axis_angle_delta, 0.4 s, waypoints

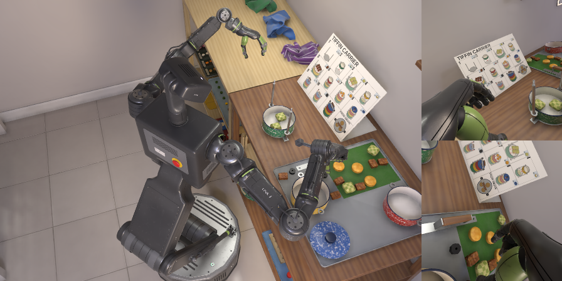R 337 -506 953, -1 -26 -96, 100 0 -1, 42, tips 15 7 124, 15 86 126, 6 43 74, -10 40 66, -21 39 59. L 606 39 1067, -23 -39 -89, -60 78 -19, 60, tips 15 -9 125, 21 -85 125, 4 -84 125, -12 -85 122, -27 -87 109. Base. Camera -630 -669 2286, 47 38 -80, 59 -81 -4

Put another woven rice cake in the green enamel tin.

right position: 1.0 -9.3 -6.1; rotation: -0.22 0.01 0.98 9.1; gripper: 4.2; thumb: 0.0 0.0 0.0; index: 0.0 0.0 0.0; middle: 0.0 0.0 0.0; little: 0.0 0.0 -0.1
left position: 0.0 0.0 0.1; thumb: 0.0 0.0 0.0; index: 0.0 0.0 0.0; middle: 0.0 0.0 0.0; ring: 0.0 0.0 0.0; little: 0.0 0.0 0.0
base: 0.0 0.0 0.0
